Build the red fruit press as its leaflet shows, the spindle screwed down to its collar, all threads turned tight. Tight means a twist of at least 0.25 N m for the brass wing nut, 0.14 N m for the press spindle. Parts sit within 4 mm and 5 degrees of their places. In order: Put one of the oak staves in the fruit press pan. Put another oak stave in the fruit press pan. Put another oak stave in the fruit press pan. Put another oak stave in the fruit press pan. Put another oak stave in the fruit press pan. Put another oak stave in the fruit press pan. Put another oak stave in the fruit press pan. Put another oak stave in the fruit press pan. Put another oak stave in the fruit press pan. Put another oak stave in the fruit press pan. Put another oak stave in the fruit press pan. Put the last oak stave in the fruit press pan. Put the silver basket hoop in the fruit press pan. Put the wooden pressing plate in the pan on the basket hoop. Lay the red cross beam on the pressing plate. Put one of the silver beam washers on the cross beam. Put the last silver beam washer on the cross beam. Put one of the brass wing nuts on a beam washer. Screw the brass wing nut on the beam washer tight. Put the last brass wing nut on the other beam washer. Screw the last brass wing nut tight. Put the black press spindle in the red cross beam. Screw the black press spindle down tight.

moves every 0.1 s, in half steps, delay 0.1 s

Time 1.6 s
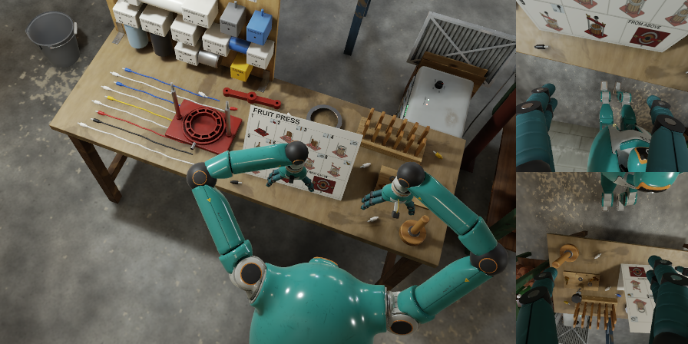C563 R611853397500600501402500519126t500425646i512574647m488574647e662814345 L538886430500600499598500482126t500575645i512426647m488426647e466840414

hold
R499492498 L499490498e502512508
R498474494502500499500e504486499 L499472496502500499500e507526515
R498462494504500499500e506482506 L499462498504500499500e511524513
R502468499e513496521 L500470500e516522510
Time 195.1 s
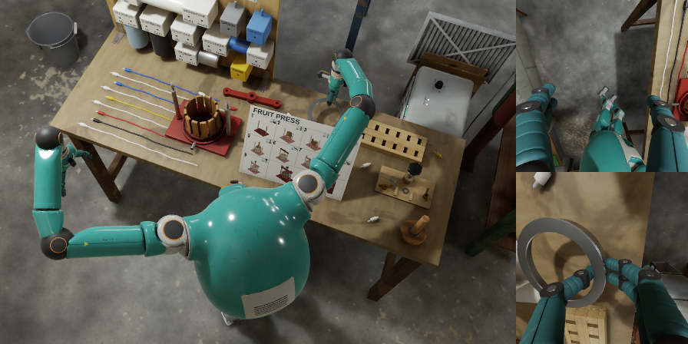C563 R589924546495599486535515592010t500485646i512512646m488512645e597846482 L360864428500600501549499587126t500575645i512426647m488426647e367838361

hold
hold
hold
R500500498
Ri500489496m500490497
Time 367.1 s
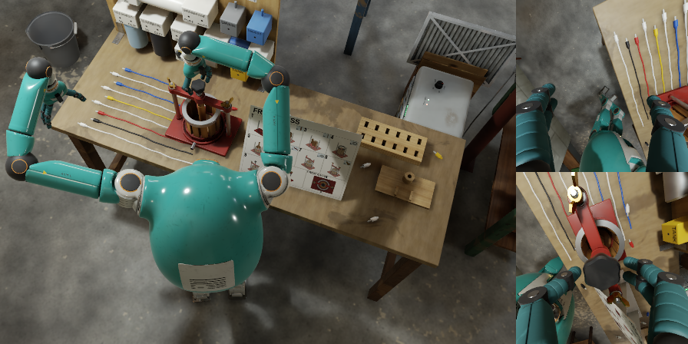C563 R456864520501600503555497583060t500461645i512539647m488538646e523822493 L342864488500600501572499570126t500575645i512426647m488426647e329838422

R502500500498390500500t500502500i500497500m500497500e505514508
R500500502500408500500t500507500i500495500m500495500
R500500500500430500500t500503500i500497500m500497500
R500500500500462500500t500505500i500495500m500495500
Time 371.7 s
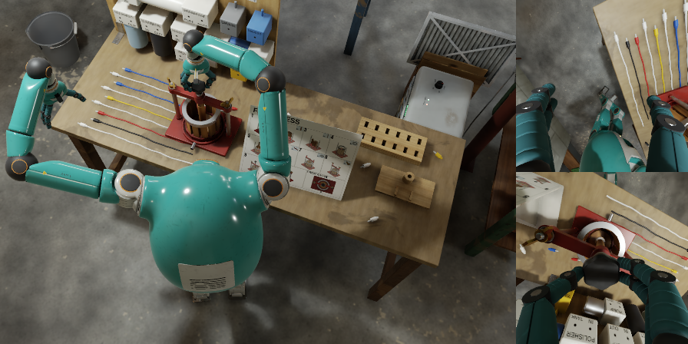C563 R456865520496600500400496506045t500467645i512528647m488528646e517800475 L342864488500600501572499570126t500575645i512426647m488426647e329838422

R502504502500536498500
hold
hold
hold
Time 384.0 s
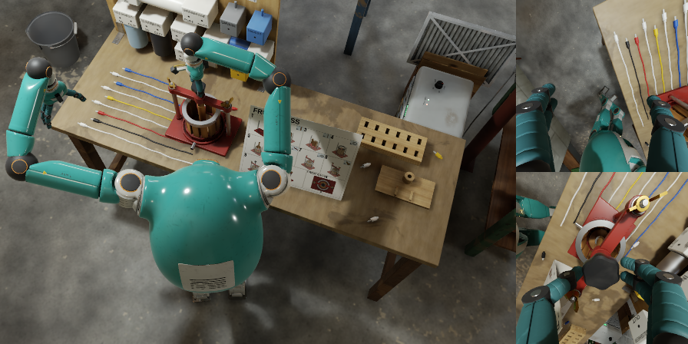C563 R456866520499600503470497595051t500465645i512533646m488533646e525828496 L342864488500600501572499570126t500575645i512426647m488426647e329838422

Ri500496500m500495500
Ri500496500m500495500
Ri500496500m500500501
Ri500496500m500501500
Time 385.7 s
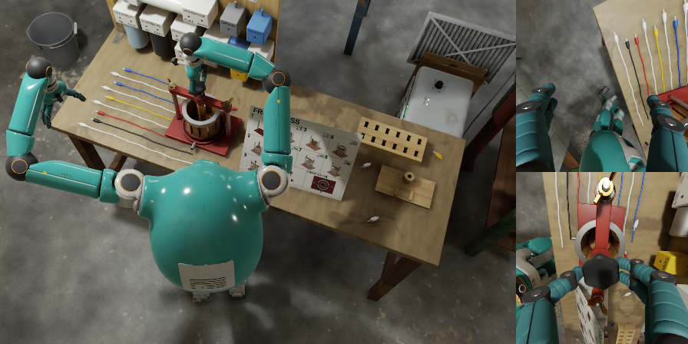C563 R456866521501600503537497593044t500467645i512527646m488528646e524825495 L342864488500600501572499570126t500575645i512426647m488426647e329838422

R500502500500614500500
R500502500500616498500
R498502498500616498500e491478487
R498502498502614500500
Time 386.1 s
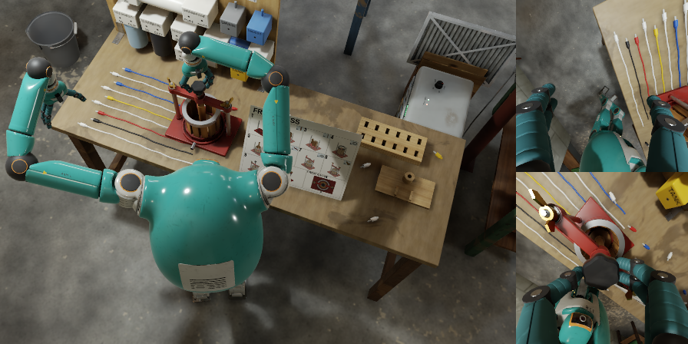C563 R457866521503600501595497532044t500467645i512527646m488528646e523821493 L342864488500600501572500570126t500575645i512426647m488426647e329838422

R498502500502614500500
R498502500500614498500
R498502500500614498500e495478486
R498502500502614500500
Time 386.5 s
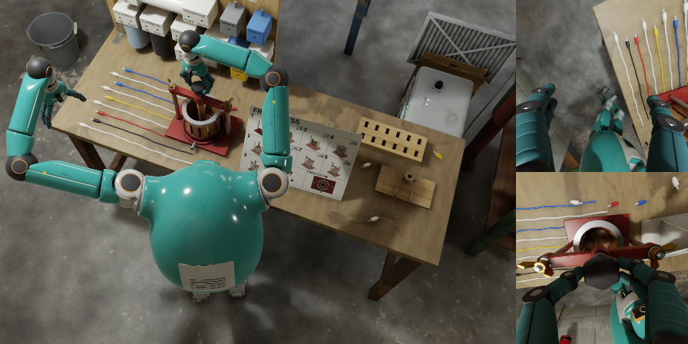C563 R457866520503600498580496440044t500467645i512528646m488529647e521816489 L342864488500600501572500570126t500575645i512426647m488426647e329837422

R498502500502614498500
R498502500500616498500
R496504502500614500500
R498504502502614500500e496474480
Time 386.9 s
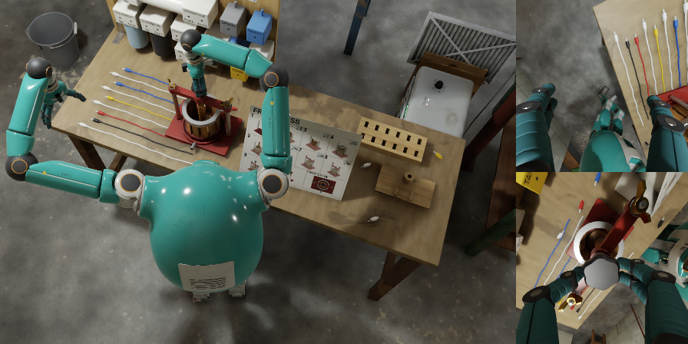C563 R457866520500600496506496400044t500467645i512528646m488529647e521812486 L342864488500600501572499570126t500575645i512426647m488426647e329837422

R498504502502616498500
R498504502500616498500
R498504504500614498500
R498504504502614498500
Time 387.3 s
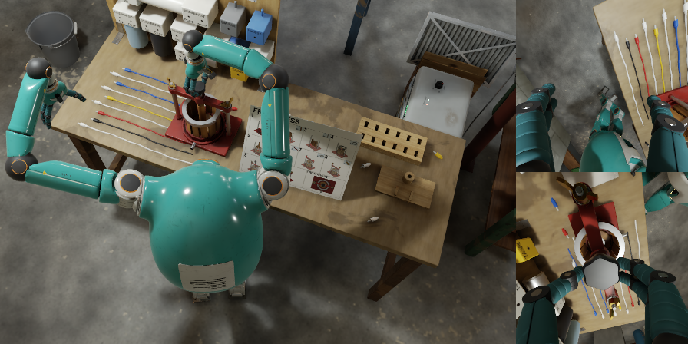C563 R456866520498600497436496423044t500467645i512528646m488529647e521807483 L342864488500600501572499570126t500575645i512426647m488426647e329838422

R500504504502616498500
R500504504502612498500e483472470
R500504504502594498500
R502504504500568498500
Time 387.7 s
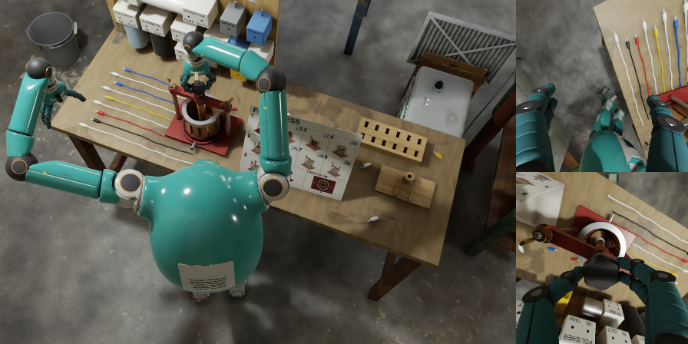C563 R456866520496600500400496504044t500467645i512528646m488529646e517800476 L342864488500600501572499570126t500575645i512426647m488426647e329838422

R502504504500538498500
hold
hold
Rt500522494i500481495m500480495
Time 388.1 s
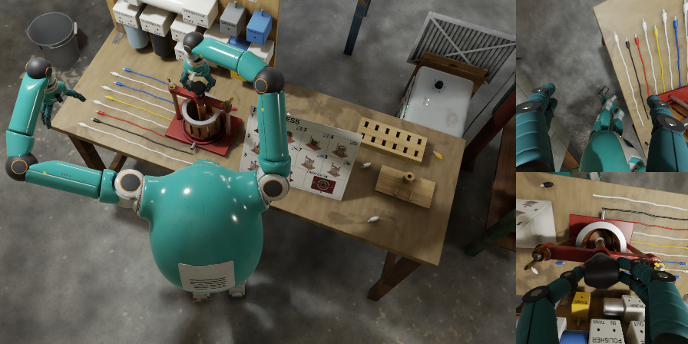C563 R456866520496600501402496521047t500466645i512528647m488529647e516799474 L341864488500600501572499570126t500575645i512426647m488426647e329838422

Rt500508499i500493499m500493499
Rt500499500i500501500m500501500
Rt500498500i500502500m500502500
Rt500497500i500503500m500503500
Rt500497500i500504500m500504500
Rt500494500i500508500m500508500
Rt500497500i500509500m500506500
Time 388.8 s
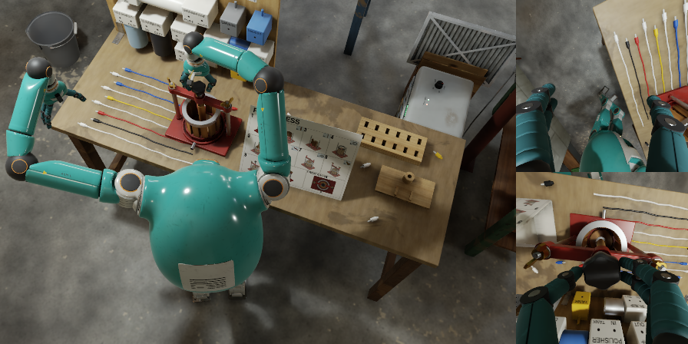C563 R456867520497600500402497520055t500462645i512533647m488534647e516800475 L342864488500600501572499570126t500575645i512426647m488426647e329838422

Rt500499500i500505500
hold
R500500500500496500500
R500500500500474502500
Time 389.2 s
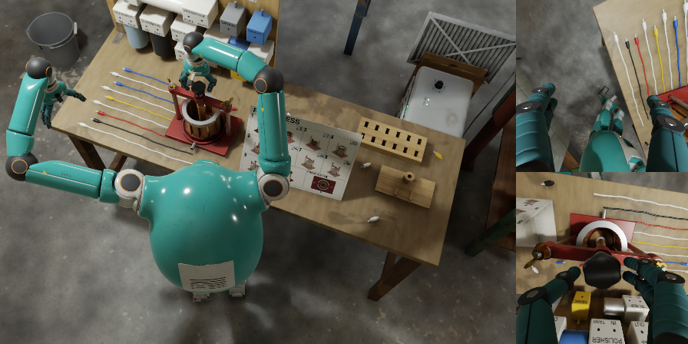C563 R456867520497600500402497519061t500461645i512539647m488538647e516800475 L342864488500600501572499570126t500575645i512426647m488426647e329838422

R500500500500448502500
R500500500498420500500
R498500500498400500500
R498500502500390502500
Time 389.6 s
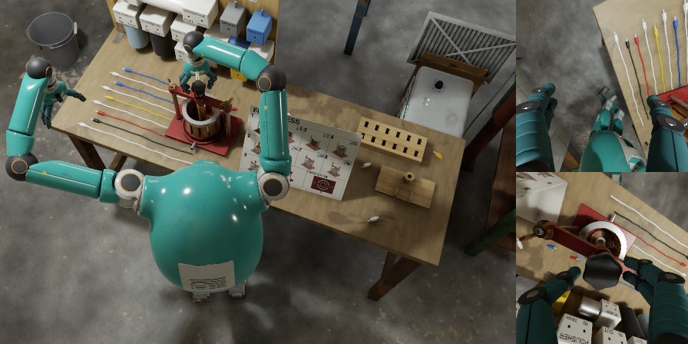C563 R456867520497600498407497464061t500461645i512539647m488538647e519804479 L342864488500600501572499570126t500575645i512426647m488426647e329838422

R500500500500388502500e510522521
R500500500500388500500
R498500500498390500500
R498500500498390502500
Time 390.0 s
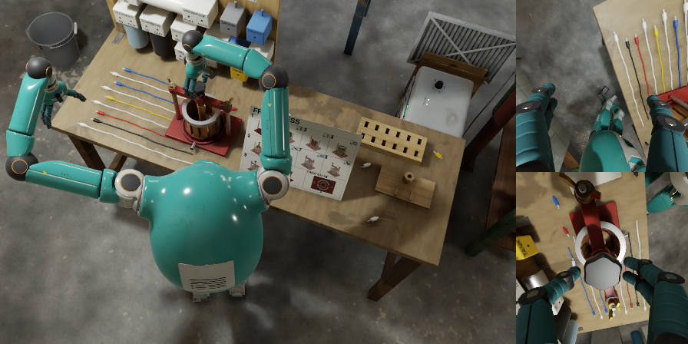C563 R456867520499600497456497410061t500461645i512539647m488538647e520808483 L342864488500600501572499570126t500575645i512426647m488426647e329838422

R500500500498390502500e504520516
R500500500500390500500
R498500498500388500500
R498500500500388502500
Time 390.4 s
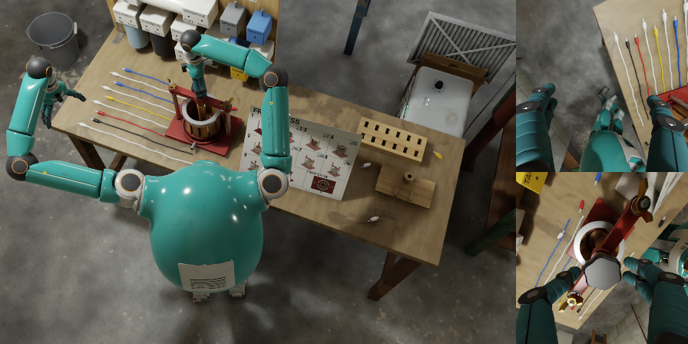C563 R456867520502600497537497407061t500461645i512539647m488538647e521813487 L342864488500600501572499570126t500575645i512426647m488426647e329838422

R500500500498388502500e503516512
R502500500498390500500
R500500500500388500500
R500502500500388500500
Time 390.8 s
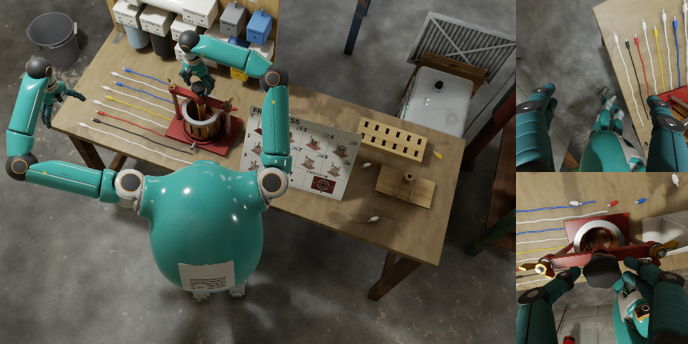C563 R456867520504600499597496476061t500461645i512539647m488538647e522818491 L342864488500600501572499570126t500575645i512426647m488426647e329838422

R498500500500388502500
R500500500498390502500e507516509
R500500500498394500500t500503500i500497500m500498500
R500500498500410500500t500507500i500495500m500495500
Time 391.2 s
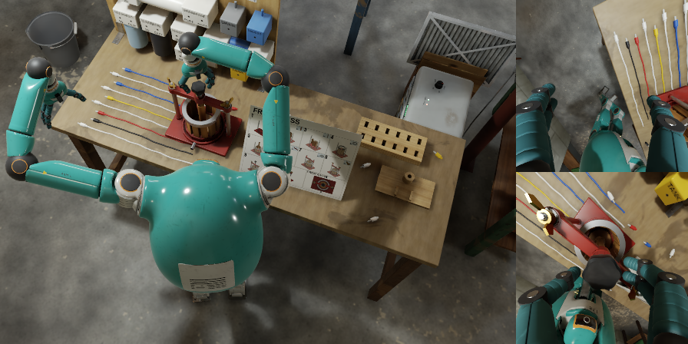C563 R456867521503600501588497547061t500461645i512539647m488538647e523821493 L342864488500600501572499570126t500575645i512426647m488426647e329838422

R500500498500432500500t500503500i500497500m500497500
R500500500500464500500t500505500i500495500m500495500
R500500502500488500500t500500501i500495500m500495500
R500500500i500495500m500495500
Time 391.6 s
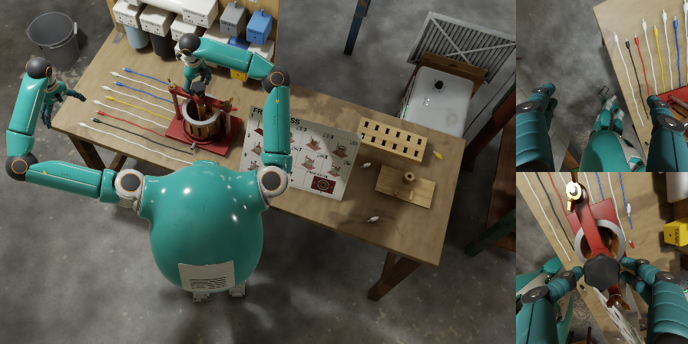C563 R456867520502600503562497579052t500465645i512534647m488534647e523824494 L342864488500600501572499570126t500575645i512426647m488426647e329838422

Rt500499500i500495500m500495500
Ri500495500m500499500
Ri500499500
Rt500513497i500493498m500492498
Rt500525493i500484495m500483495
Rt500532489i500477492m500476492
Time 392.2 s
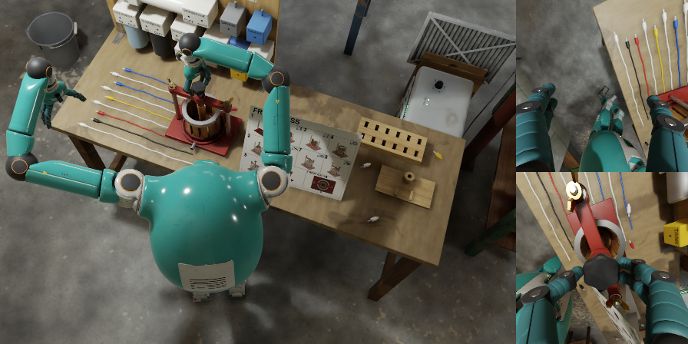C563 R456867520502600503562497579047t500466645i512529647m488530647e523824494 L342864488500600501572499570126t500575645i512426647m488426647e329838422

Ri500477493
Rt500530490i500477493m500476493
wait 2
R500500500500526500500
R500500500500556500500
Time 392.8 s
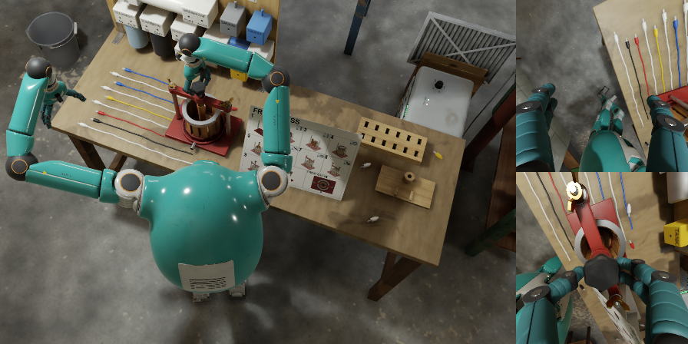C563 R456867520502600503564497577045t500467645i512529646m488529646e523824494 L342864488500600501572499570126t500575645i512426647m488426647e329838422

R500500500500582500500e497480488
R500500500500602500500
R500500500502612500500
R500500500502614498500
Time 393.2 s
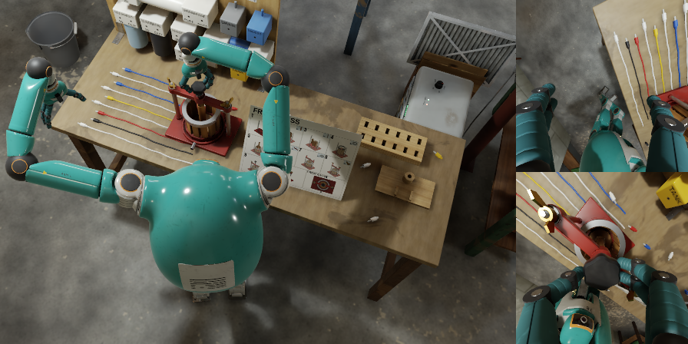C563 R456867521503600501595497531045t500468645i512529646m488530646e523821492 L342864488500600501572499570126t500575645i512426647m488426647e329838422

R500500500500614498500
R500500498500612500500
R500502498502614500500e497476486
R498502498500614498500
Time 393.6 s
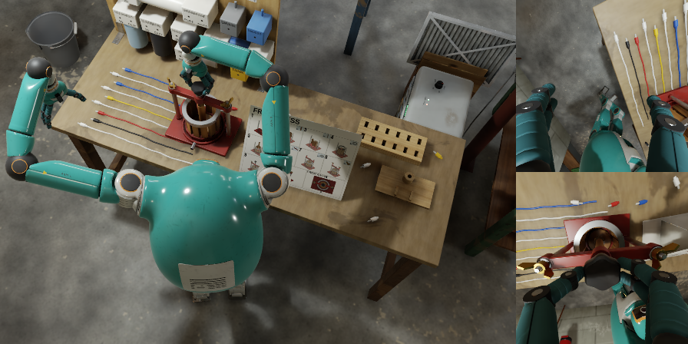C563 R457867521502600498580497440045t500468645i512529646m488530646e522816489 L342864488500600501572500570126t500575645i512426647m488426647e329838422

R498502500500612498500
R498502500500612498500
R498502500500614498500
R498502500502614498500e496474478
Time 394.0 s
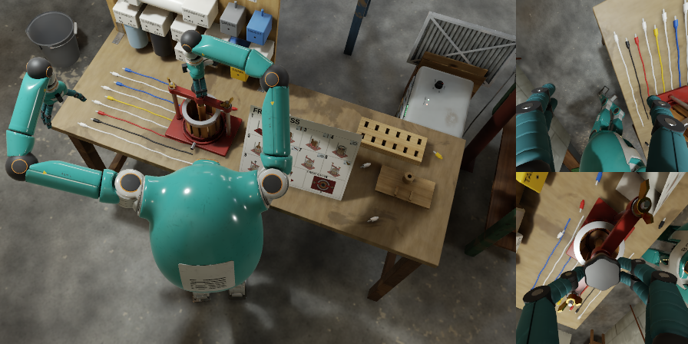C563 R457867520501600496507496400045t500468645i512529646m488530646e521812486 L342864488500600501572500570126t500575645i512426647m488426647e329837422

R498502500502614498500
R498502500500614500500
R498502502500614500500
R498504502500610498500
